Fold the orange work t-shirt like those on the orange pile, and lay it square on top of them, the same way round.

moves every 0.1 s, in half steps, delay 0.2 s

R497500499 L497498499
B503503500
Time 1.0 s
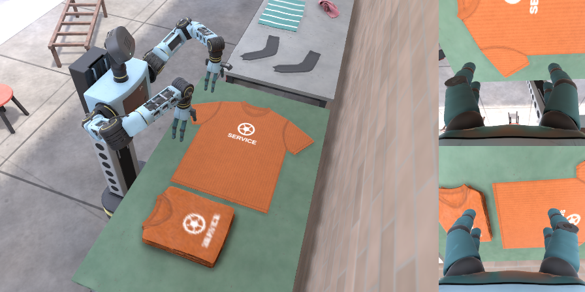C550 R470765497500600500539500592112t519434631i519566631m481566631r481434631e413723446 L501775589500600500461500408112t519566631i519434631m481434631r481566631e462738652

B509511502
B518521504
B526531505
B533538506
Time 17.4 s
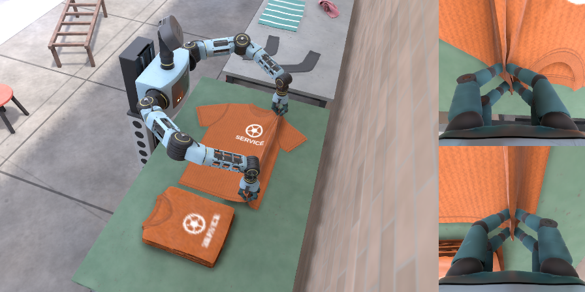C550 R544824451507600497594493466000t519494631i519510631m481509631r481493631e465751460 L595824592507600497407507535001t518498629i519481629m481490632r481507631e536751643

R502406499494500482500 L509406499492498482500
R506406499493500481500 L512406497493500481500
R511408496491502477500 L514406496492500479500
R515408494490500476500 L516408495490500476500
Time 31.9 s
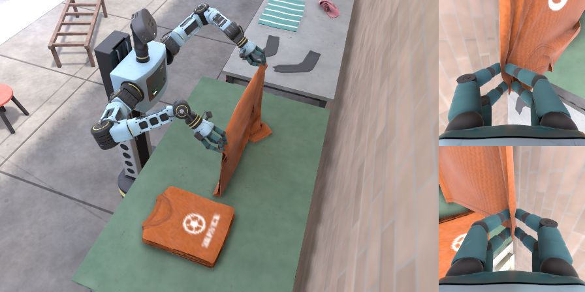C550 R509757464572564473560423478000t518494631i519510631m481509631r481494631e397742462 L561757605572564474440577522000t519496627i519480630m481488633r481506631e484735685

R464568514502500508500 L464568514502500508500
R458580515502500508500 L459580517502500508500
R454590517503500510500 L455590519503500510500
R452592516503500510500 L453594518503500510500
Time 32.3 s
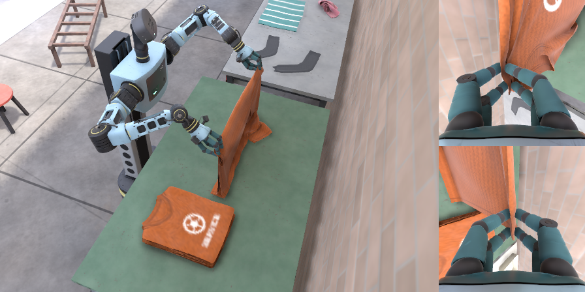C550 R504767465570567474563426477000t518494631i519510631m481509631r481494631e393747461 L556767606570567475437574523000t519496627i519480630m481489633r481506631e483740688

R452594516504500511500 L453594518503502510500e484534523
R452592516503500510500 L454592517503502510500
R456584516503500510500 L458584515503500510500
R462574515 L462574515502500508500
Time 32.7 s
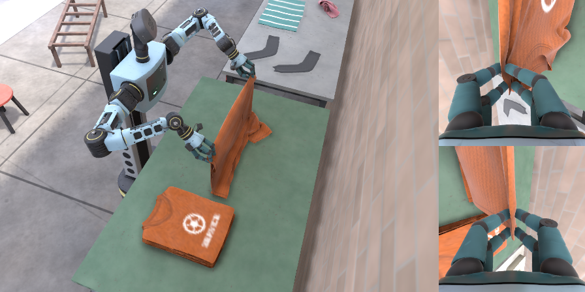C550 R496782468566571475566429475000t518494631i519510631m481509631r481494631e387754461 L548782609566571476434571525000t519496627i519480630m481489633r481506631e480746693

R469556511504500507500 L470558513501500506500
R477542509 L477542509501500506500
R485524506 L485526506
R492512502
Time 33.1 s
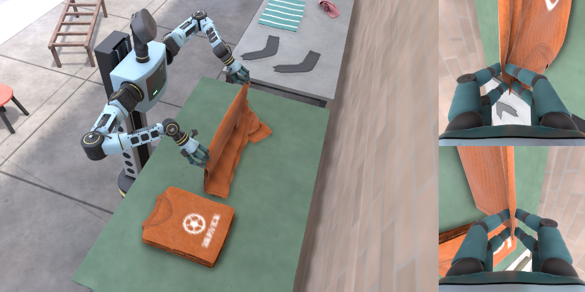C550 R491793470564573476569432474000t518494631i519510631m481509631r481494631e383758461 L543793611564573477431568525000t519496627i519480630m481489633r481506631e478750695

hold
hold
hold
B499500500
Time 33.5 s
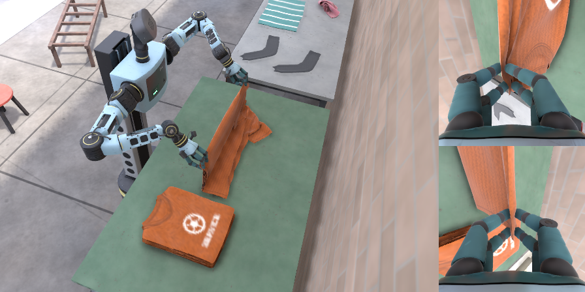C550 R490795470563574477569433474000t518494631i519510631m481509631r481494631e382759461 L543795612563574477430567526000t519496627i519480630m481489633r481506631e478751695

B491500500
B476500500
B461500500
B452500500
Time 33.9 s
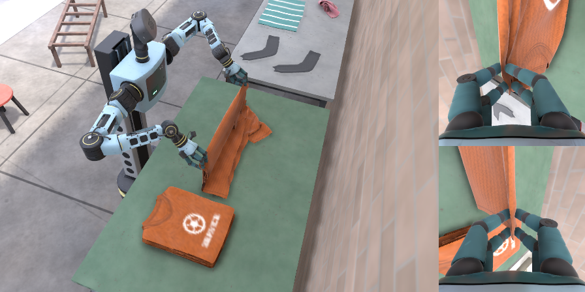C550 R488796471563574477570433474000t518494631i519510631m481509631r481494631e378759463 L540796613562575477430566526000t519496627i519480630m481489633r481506631e474751697

B449500500
B454500500
B465500500
B481500500
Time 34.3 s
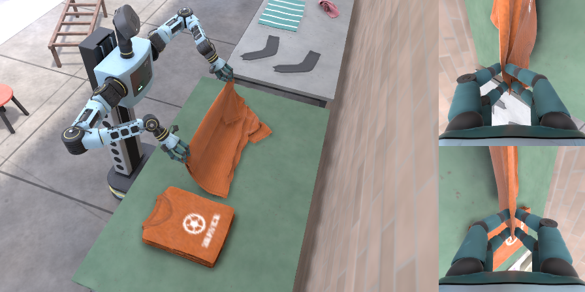C550 R465794479564574476569432474000t518494631i519510631m481509631r481494631e358759470 L518794621563574477431567525000t519496627i519480630m481489633r481506631e454751704

hold
hold
hold
hold
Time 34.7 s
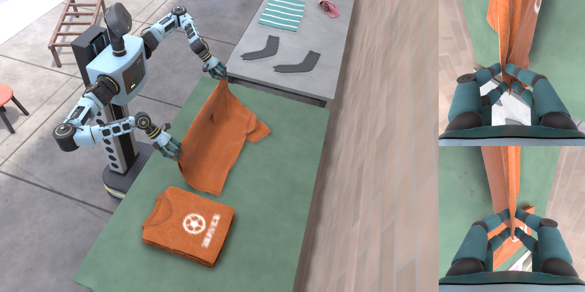C550 R462795480563574477569433474000t518494631i519510631m481509631r481494631e354759472 L514795622563574477430567526000t519496627i519480630m481489633r481506631e450751705

hold
hold
hold
hold
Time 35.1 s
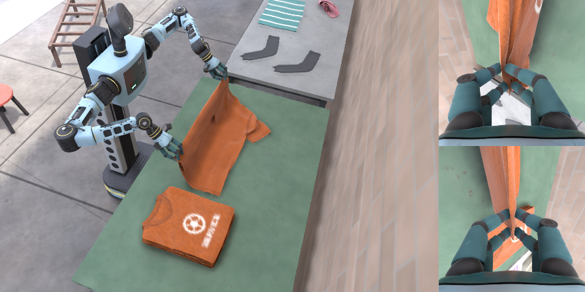C550 R462794481563574477569433474000t518494631i519510631m481509631r481494631e354759472 L514795622563574477430567526000t519496627i519480630m481489633r481506631e450751705

R500500500 L500500500
hold
hold
hold
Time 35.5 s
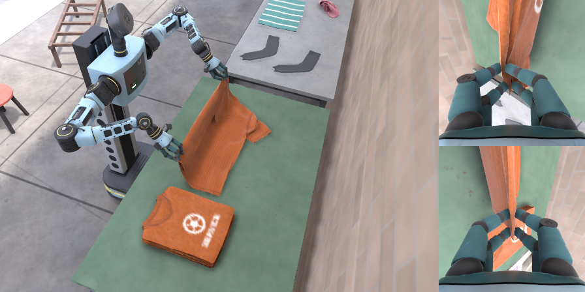C550 R462795480563574477569433474000t518494631i519510631m481509631r481494631e354759472 L514795622563574477430567526000t519496627i519480630m481489633r481506631e450751705

hold
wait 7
R495514503 L495514503
R489530504 L489530504
R483554507501500502500 L483554507
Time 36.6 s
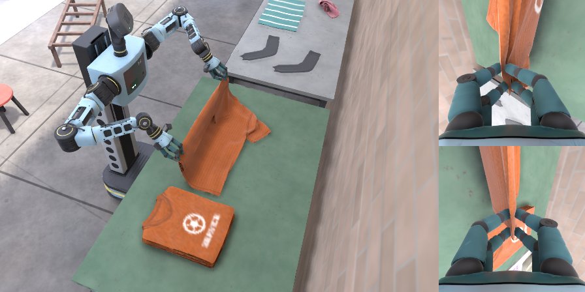C550 R462795481563574477569433474000t518494631i519510631m481509631r481494631e354759472 L514795622563574477430567526000t519496627i519480630m481489633r481506631e450751705

R479570508 L479570508501500502500e496530509
R476584510 L476584510
R476586510501500502500 L476586510
R477576509 L477576509
